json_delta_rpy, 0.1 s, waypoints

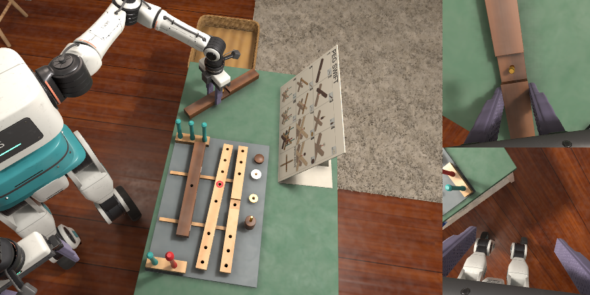R 436 -60 329, 0 0 -100, 0 -100 0, 128. L 121 671 39, 0 -1 -100, 100 -4 1, 39. Base. Camera 766 149 1172, -35 31 -88, 63 78 2

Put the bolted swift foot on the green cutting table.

{"right": {"position": {"x": 0.4, "y": -0.8, "z": -1.8}, "rotation": {"roll": 0.0, "pitch": 0.1, "yaw": 0.0}}, "left": {"position": {"x": 0.0, "y": -0.1, "z": -13.0}, "rotation": {"roll": 0.3, "pitch": -0.1, "yaw": 0.1}, "grip": 0.23}, "base": {"forward": -1.3, "left": 0.0, "turn_left": 0.0}}
